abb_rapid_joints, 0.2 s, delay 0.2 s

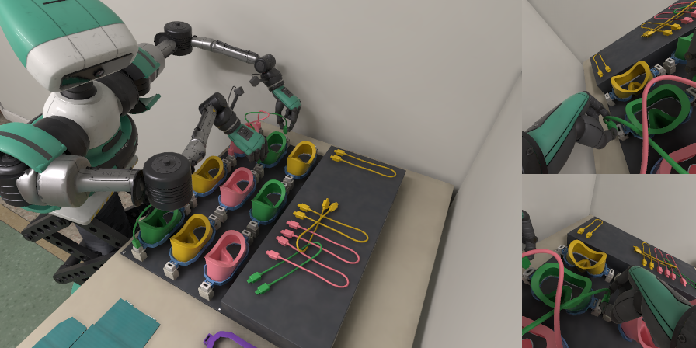R joints 98 -10 -94 89 46 -93 121, 449 216 28, 9 24 -97, 96 -29 2, 4, tips 15 34 124, 16 60 125, 7 45 63, -10 43 56, -22 41 51. L joints 91 93 -85 107 98 -47 -1, 501 396 26, -3 -14 -99, -97 24 0, 3, tips 14 -35 124, 16 -60 125, 7 -45 62, -10 -43 56, -22 -42 51. Torso joints 179. Base. Camera 668 -616 740, -18 72 -67, 97 25 0
T_ROB_R: MoveAbsJ [98.4,-9.7,-93.6,89.5,46.4,-92.7,121.1], vmax, fine, tool0;
T_ROB_R: g_MoveTo 3.5;
T_ROB_R: Set_thumb [15.0,34.0,123.9];
T_ROB_R: Set_index [15.5,59.9,125.4];
T_ROB_R: Set_middle [6.9,45.1,62.9];
T_ROB_R: Set_ring [-10.2,42.7,56.2];
T_ROB_R: Set_little [-21.7,41.5,51.1];
T_ROB_L: MoveAbsJ [91.3,92.7,-84.9,106.7,98.2,-47.4,-1.3], vmax, fine, tool0;
T_ROB_L: g_MoveTo 3.3;
T_ROB_L: Set_thumb [14.0,-34.6,124.0];
T_ROB_L: Set_index [15.8,-60.3,125.5];
T_ROB_L: Set_middle [6.9,-45.4,62.3];
T_ROB_L: Set_ring [-10.5,-43.2,56.3];
T_ROB_L: Set_little [-22.1,-41.9,51.3];
Set_torso [179.4];
Set_base [0.0,0.0,0.0];

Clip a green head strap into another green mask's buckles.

T_ROB_R: MoveAbsJ [94.7,-10.0,-92.7,88.8,42.0,-93.2,120.3], vmax, fine, tool0;
T_ROB_R: g_MoveTo 0.0;
T_ROB_R: Set_thumb [15.9,45.0,120.3];
T_ROB_R: Set_index [17.1,48.0,121.5];
T_ROB_R: Set_middle [6.8,44.6,63.3];
T_ROB_R: Set_ring [-10.3,43.0,56.1];
T_ROB_R: Set_little [-21.1,41.0,51.5];
T_ROB_L: MoveAbsJ [90.5,93.1,-85.6,108.4,94.5,-45.5,2.6], vmax, fine, tool0;
T_ROB_L: g_MoveTo 0.0;
T_ROB_L: Set_thumb [16.0,-47.4,120.1];
T_ROB_L: Set_index [17.7,-47.4,121.3];
T_ROB_L: Set_middle [6.9,-45.5,62.2];
T_ROB_L: Set_ring [-10.7,-43.4,56.0];
T_ROB_L: Set_little [-21.6,-41.6,52.2];
Set_torso [178.4];
